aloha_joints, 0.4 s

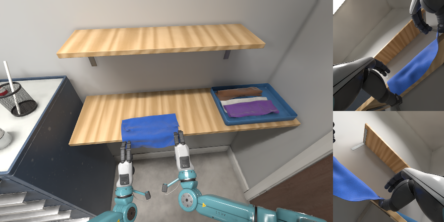R joints 18 20 -69 81 -97 -72 121, 473 -92 17, 93 -1 -36, 36 0 93, 32, tips 15 21 124, 21 69 125, 4 69 125. L joints 19 12 -69 52 -113 -84 144, 465 112 -27, 98 -1 -19, -19 0 -98, 71, tips 15 -4 125, 21 -90 125, 4 -90 125. Torso joints 328. Base. Camera 140 -9 562, 67 -8 -74, -12 -99 0
[0.327, 0.201, -1.198, 0.903, -1.966, -1.465, 2.513, 0.74, 0.015, -0.004, 0.125, 0.021, -0.090, 0.125, 0.004, -0.090, 0.125, 0.308, 0.342, -1.199, 1.407, -1.701, -1.255, 2.107, 0.34, 0.015, 0.021, 0.124, 0.021, 0.069, 0.125, 0.004, 0.069, 0.125, 0.328, 0.000, 0.000, 0.000]

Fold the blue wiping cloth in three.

[0.326, 0.202, -1.197, 0.907, -1.964, -1.463, 2.510, 0.74, 0.015, -0.004, 0.125, 0.021, -0.090, 0.125, 0.004, -0.090, 0.125, 0.306, 0.337, -1.200, 1.392, -1.700, -1.255, 2.116, 0.20, 0.015, 0.029, 0.124, 0.021, 0.061, 0.126, 0.004, 0.061, 0.126, 0.328, 0.000, 0.000, 0.000]
